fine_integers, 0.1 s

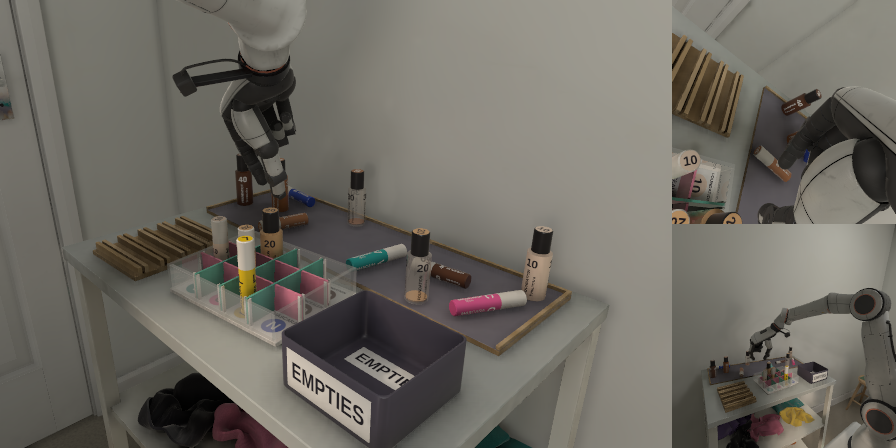R 664 147 940, 25 -10 -96, 37 93 0, 26, tips 21 33 176, 21 101 178, 9 60 103, -14 57 91, -30 54 82. Base. Camera 115 -455 1200, 71 60 -38, 65 -76 1
66420,14699,94028,5404,28218,-675,2607,2074,3269,17620,2122,10055,17816,896,5957,10262,-1423,5739,9051,-3011,5438,8235,0,0,0

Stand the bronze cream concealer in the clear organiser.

68548,17188,92036,5122,26675,-1009,2397,2081,3373,17671,2119,9747,17815,887,6106,10445,-1432,5746,9321,-3014,5488,8429,-4,-1,0
